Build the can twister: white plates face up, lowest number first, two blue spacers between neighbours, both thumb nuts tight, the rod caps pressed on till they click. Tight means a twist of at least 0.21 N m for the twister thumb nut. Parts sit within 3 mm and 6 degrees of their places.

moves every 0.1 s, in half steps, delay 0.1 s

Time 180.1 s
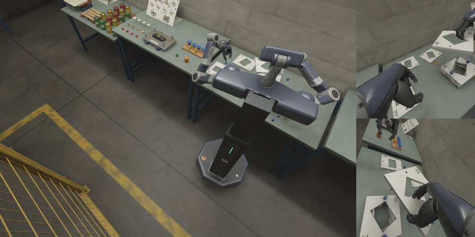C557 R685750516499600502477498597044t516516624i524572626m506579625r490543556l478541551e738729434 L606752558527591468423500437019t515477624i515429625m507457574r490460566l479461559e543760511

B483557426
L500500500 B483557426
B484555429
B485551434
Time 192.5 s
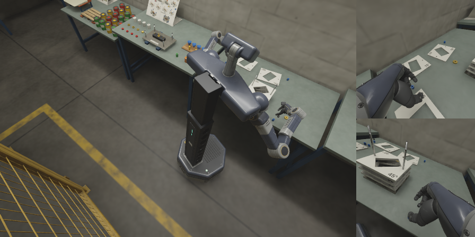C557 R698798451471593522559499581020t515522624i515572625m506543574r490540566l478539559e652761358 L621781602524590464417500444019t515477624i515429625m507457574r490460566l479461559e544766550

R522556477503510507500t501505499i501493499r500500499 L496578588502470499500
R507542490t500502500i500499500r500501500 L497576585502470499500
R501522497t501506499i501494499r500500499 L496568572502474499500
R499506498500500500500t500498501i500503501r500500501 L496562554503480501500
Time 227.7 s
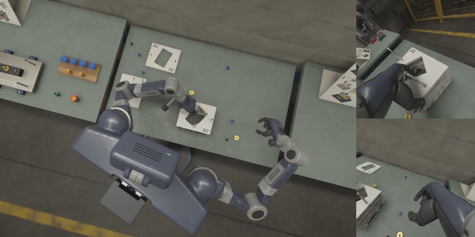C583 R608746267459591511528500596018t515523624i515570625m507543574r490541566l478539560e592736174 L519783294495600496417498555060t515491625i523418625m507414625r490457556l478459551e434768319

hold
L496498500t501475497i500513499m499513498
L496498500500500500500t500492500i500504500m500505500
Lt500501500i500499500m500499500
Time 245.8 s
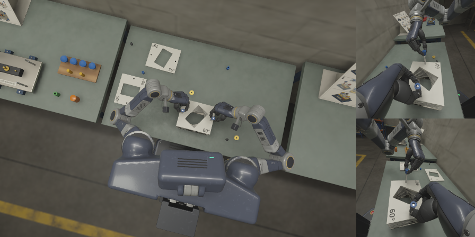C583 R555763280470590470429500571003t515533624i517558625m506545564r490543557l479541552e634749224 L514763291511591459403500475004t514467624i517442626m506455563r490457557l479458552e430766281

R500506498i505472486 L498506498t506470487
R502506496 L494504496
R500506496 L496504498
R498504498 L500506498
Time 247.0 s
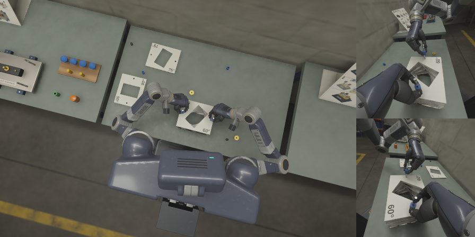C583 R555773280470590470429500571004t516532624i516557625m506545563r490543556l478541551e631754219 L514773291511591459403500475004t516468624i516443626m506455563r490458556l478458551e431772273

R500532498 L498532500
R500516498 L498516500
hold
hold
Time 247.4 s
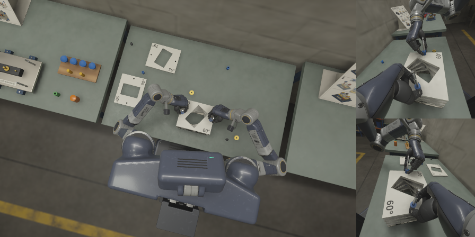C583 R555780280470591470429500571004t517532624i516557625m506545563r490543556l478541551e629757216 L514780291511591459403500474004t517468624i516443626m506455563r490458556l478458551e432775267

Rt501523491i504479491 Lt502477491i504523490
Rt500508498i501493498 Lt501492498i502508498
Rt500499500i500501500 Lt500501500i499499500
Rt500498500i500502500 Lt501502500i499498500
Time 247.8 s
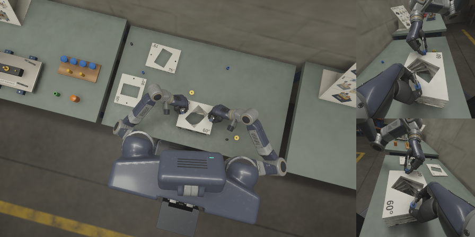C583 R555780280470591470429500571004t516532624i516558625m506545563r490543556l478541551e629757216 L514780291511591459403500475005t516468624i517442626m506455563r490458556l478458551e432775267

Rt500497500i500503500 L500500498t501503500i499498499
Rt500496500i499503500 Lt500504500i499497500
Rt499492500i499510500m500501503r500499502l500500503 Lt499509500i499489499m500501505r500500503l500501504
Rt499495500m500499504r500498506l500499503 Lt499506500i499491500m500501504r500501504l500501503
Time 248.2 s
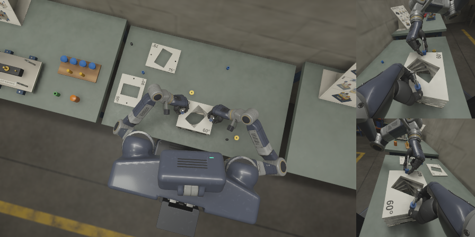C583 R555781280470591470429500571011t516527624i515562625m506545563r490543556l478541551e629757216 L514780291511591459403500475011t516473624i516438626m506455563r490458556l478458551e432775267

Ri500508500m500499508r500499504l501498506 Lt499503500i500493500m500501508r500502507l501502506
Ri500503500m500500505l500499503 Li500498500l500501503
R500500500m500501504r500500502 L498498500m500499504r500499503l500500503
R510498512i500499500m500500502l500500502 L494496514m500500502r500500502l500500502
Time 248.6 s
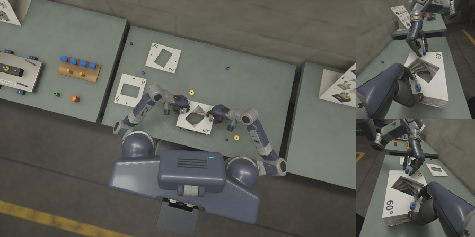C583 R555781280470591470429500571019t516523624i515571625m506544570r490541561l478540556e629757216 L514780291511591459403500475020t515477624i515429626m506457571r490460563l478461557e432775267

R524494524m500500502r500500502 L490494532m500500502r500500502l501501502
R534486534m500500502r500500502 L487488548m500500502l501500501
R541478539m500500502r500500502l501500501 L485478556r500501501l501500501
R545468543r500500502l501500501 L483468560l500500501
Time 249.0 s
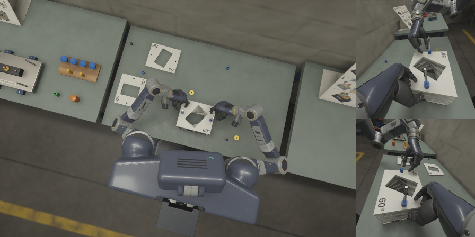C583 R561778286470591470429500571019t516523624i515571625m506544573r490541564l478540558e630756218 L512778300511591459403500475020t515477624i515429625m507457573r490459565l479461559e431772272

R545462543m500500501 L481464558
R534466534r500499501l500499501 L485468546e489466540
R524476524r500499501 L490476532m500500501
R512488512 L494486516
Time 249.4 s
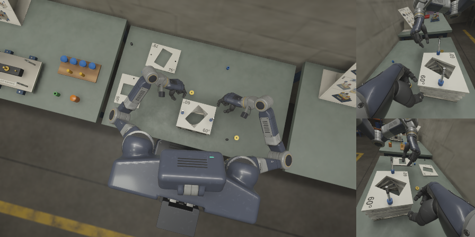C583 R570771295470591470429500571019t516523624i515571625m506544574r490540566l479539559e633750225 L509771312511591459403500475020t515477624i515429625m507456574r490460566l478461560e429765282

hold
hold
hold
hold
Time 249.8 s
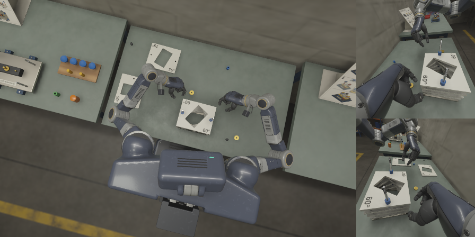C583 R571771296470591470429500571019t516523624i515571625m506544574r490540566l478539560e634749227 L509770313511591459403500475020t515477624i515429625m507456574r490460566l478461560e428763284

hold
R500498498 Lt499503501i500495501m499500504
Lt499514502i501486502m499498520
Lt500526501i503477501m497471544
Lt500529498i507474498m498448544
Lt501520497i506480497m501450526
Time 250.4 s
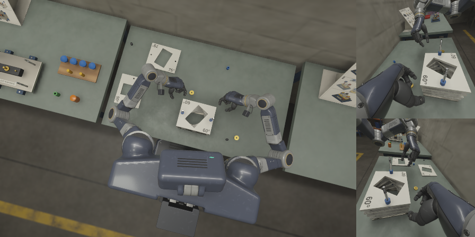C583 R571770296470591470429500571019t516523624i515571625m506544574r490540566l478539560e634749227 L509770313511591459403500475044t515492626i516414627m505452600r490460566l478461560e428763284

Li505489498m503467505
Lm502483499
hold
R502498498 L498500502500496500500t499497501i500504501m500505500
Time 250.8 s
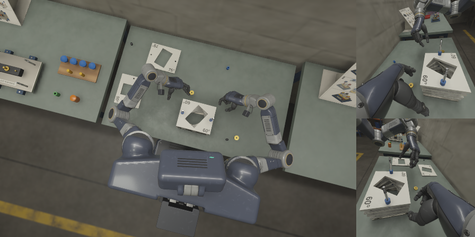C583 R571770296470591470429500571019t516523624i515571625m506544574r490540566l478539560e634749227 L509770313511591459403500475096t516511623i523395624m506398625r490460566l478461560e428763284

R518492500500504500500e506490494 L496506516502480502500t499491501i500512500m500513500
R538482501500508500500e510484488 L492514534506460506500i500510500
R558470503500512500500e512480482 L491520546508446508500
R576462505500514500500e514476480 L491522554508436508500t500496500
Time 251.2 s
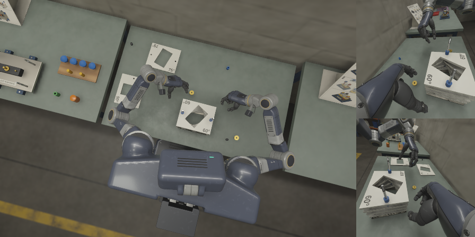C583 R575769297469591471431500573019t516523624i515571625m506544574r490540566l478539560e635747225 L508772317515592463409498460082t515504625i523407626m506406625r490460566l478461560e428764282

R594456509500518500500e516470480 L491522558508434510500i500501500m500502500
R604450509500520500500e516466484 L491524558508434510500t500490501i500505500m500505500r500499498l500500498
R608448509500520500500e516464488 L493524558510432510500t500498500i501500500m500499500r500499500l501500500
R606448509500520500500e514462494 L493522556510432512500i500498500m500498500r500500501
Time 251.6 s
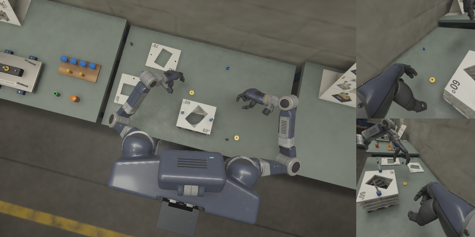C583 R595759299466591476442500581019t516523624i515571625m506544574r490540566l478539560e638741220 L506778331523595478439496421074t515498625i523409625m506410625r490460565l478461559e428768277

R594454509500518500500e512462500 L493522554510432510500i500497500l500500501
R580462507500514498500 L493522554508432510500
R560470505498512498500 L493524558502434512500
R542476503500508500500 L493526564498434512500
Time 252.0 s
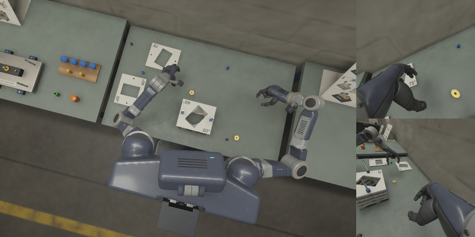C583 R616749301463591481453500588019t516523624i515571625m506544574r490540566l478539560e641733219 L505783344523597496486499401076t515498624i524407625m506408625r490460566l479461560e434770278

R520488502500504500500 L493526566496432512500
L493526564494432512500e557470571
L493524564494432512500e561464571
L493522564494432512500e571462565
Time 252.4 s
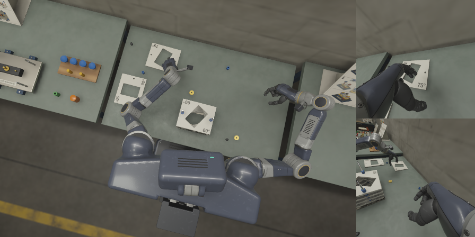C583 R622746302462591482457500590019t516523624i515571625m506544574r490540566l478539560e641731220 L503789359515599502537496407076t515499624i524407625m506408625r490460566l478461560e445766291

L493522562494434512500e581456559
L493524560494436512500e587450553
L495526552496442510500
L495530542496448508500
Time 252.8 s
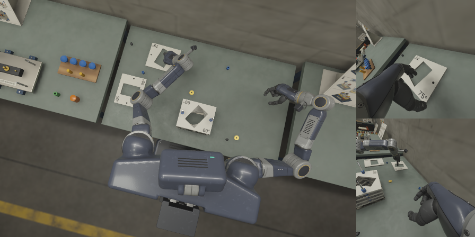C583 R622746302462591482457500590019t516523624i515571625m506544574r490540566l478539560e641731219 L502794373504600501578498437076t515499624i524407625m506408625r490460566l478461560e462757304

L494532528498466506500
L496532510
L496524502
L496512498
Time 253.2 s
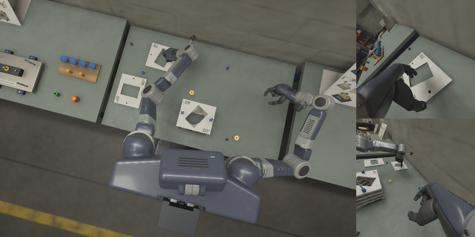C583 R622746302462591482457500590019t516523624i515571625m506544574r490540566l478539560e641731219 L501801380499600500591500459076t515499624i524407625m506408625r490460566l478461560e475750309

L496504498500500500500
hold
hold
hold
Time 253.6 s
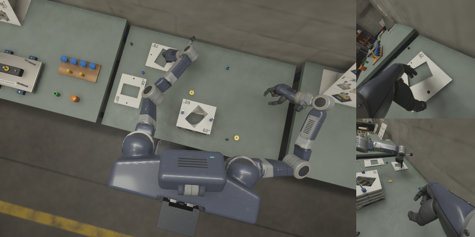C583 R622746302462591482457500590019t516523624i515571625m506544574r490540566l478539560e641731219 L501803380499600500591501459076t515499624i524407625m506408625r490460566l478461560e475751308

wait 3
R496498498 L496498498
hold
hold
L496516496
L496532496
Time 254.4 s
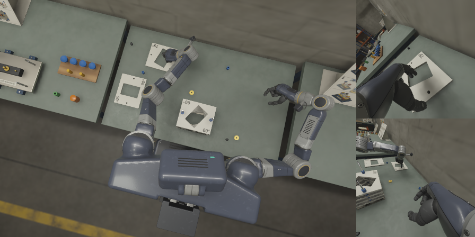C583 R622746302462591482457500590019t516523624i515571625m506544574r490540566l478539560e641731219 L501803380499600500591501459076t515499624i524407625m506408625r490460566l478461560e475751308

L498540498500500498500
L498538498
L496534498
L496526498
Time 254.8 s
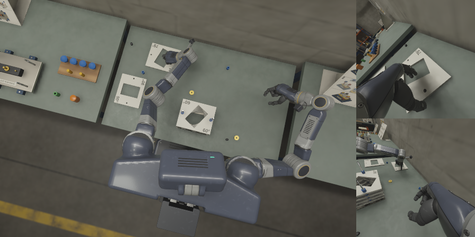C583 R622746302462591482457500590019t516523624i515571625m506544574r490540566l478539560e641731219 L501811380500600500591500459076t515499624i524407625m506408625r490460566l478461560e477753307

L498516496
L498506498
L498502498
hold
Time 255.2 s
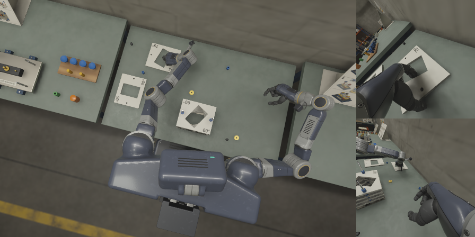C583 R622746302462591482457500590019t516523624i515571625m506544574r490540566l478539560e641731219 L501815380500600500591500459076t515499624i524407625m506408625r490460566l478461560e478753306

hold
Lt500496500i500504500m500505501
Lt500495500i500505500
Li500505500
Lt500496500i500505500m500505500
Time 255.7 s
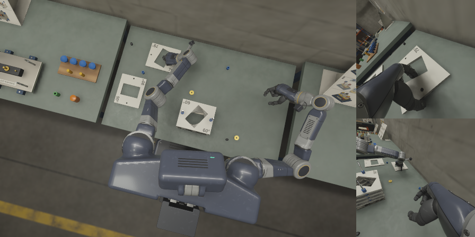C583 R622746302462591482457500590019t516523624i515571625m506544574r490540566l478539560e641731219 L500815380499600500591501459070t515495624i523412625m506409625r490460566l478461560e478753306

Lt500496500i500505500m500505500
Lt500496500i500505500m500505500
Lt500496500i500505500m500505500
Lt500496500i501500500m500505500
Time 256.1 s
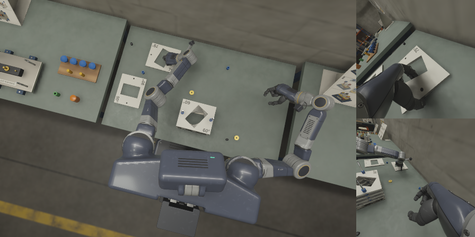C583 R622746302462591482457500590019t516523624i515571625m506544574r490540566l478539560e641731219 L501815380500600500591500459062t515492624i524417625m506414625r490460566l478461560e478753306

Lt500501500m500505500
Lt500494500i500503500m500502500
Lt501482498i499510499m500508499r500500497l501500498
Lt502469495i498515498m500513497
L498498498t502468494i498516498m500515497r500500497l501500497
L496482498t503467494i498518498m500517497r500500497
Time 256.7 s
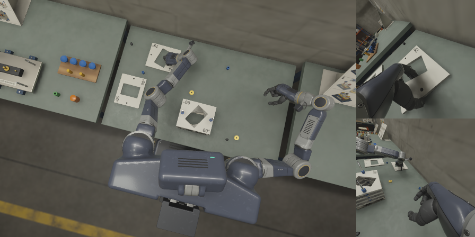C583 R622746302462591482457500590019t516523624i515571625m506544574r490540566l478539560e641731219 L501815380500600500591500459058t515490624i524418625m506416625r490460564l479461558e478753306

L496460496r500500497l501500497
L498444492502504500500t503467493r500500497
L502436484502512500500r500500497l500500498e468500504
L504440470500528500500i499517497r500499497l500500498e450512497
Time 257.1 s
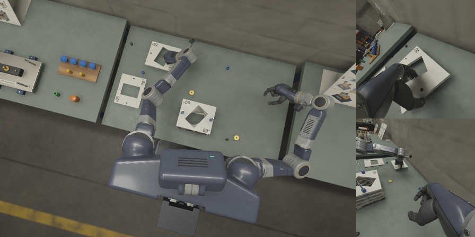C583 R622746302462591482457500590019t516523624i515571625m506544574r490540566l478539560e641731219 L501808380501600500591500458057t515490624i523419626m506417625r490460561l479461555e475754307

L505446460500544502500e440524485
L505452452500552502500r500499498l500499498e438526477
L507452450500554500500e442522477
L509452448502554500500e446518477
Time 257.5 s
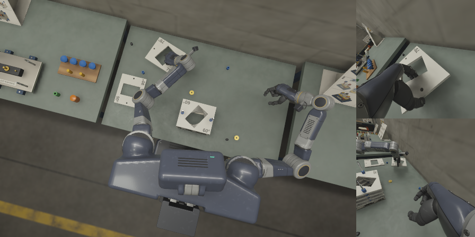C583 R622746302462591482457500590019t516523624i515571625m506544574r490540566l478539560e641731219 L502796372500600500574500433057t515489624i524419626m507416625r491459558l479461553e462758304

L509452448502554500500r499499499l500499499e452514479
L509452450500554500500e456508481
L509452450500554500500e458504485
L509452448500554500500r500498499l500499500e460500485
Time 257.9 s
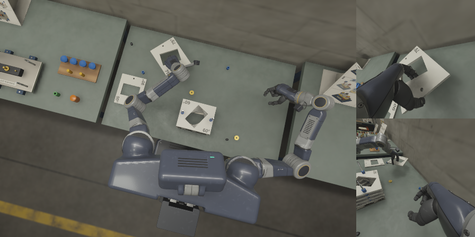C583 R622746302462591482457500590019t516523624i515571625m506544574r490540566l478539560e641731219 L504786361501600501541500409057t515489624i524419626m507416625r490458556l478459551e450762299

L507452448502554500500e462498487
L507452450502552500500e466496488
L507452450500552500500e470492492
L509452450500554500500e470490492
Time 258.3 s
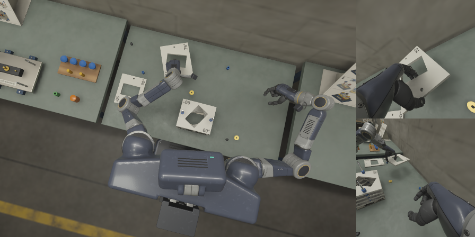C583 R622746302462591482457500590019t516523624i515571625m506544574r490540566l478539560e641731219 L507775348501600500496501400057t515489624i524419626m507416625r490457556l478458551e442762295

L509452450502554500500e472488496
L507452450502552498500e474486498
L507452450500552498500
L509452450500554500500
